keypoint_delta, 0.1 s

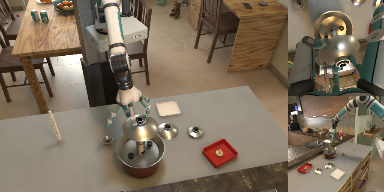R -43 805 756, 20 95 -22, 65 -30 -70, 79, tips 0 -47 147, 113 -37 129, 28 38 146, -28 38 147, -113 -37 129. Base. Camera 1096, 0 67 74, 100 0 0

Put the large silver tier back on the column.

R500542500509495489490504509i501500500m489499498r510498498l500500500 B500500500
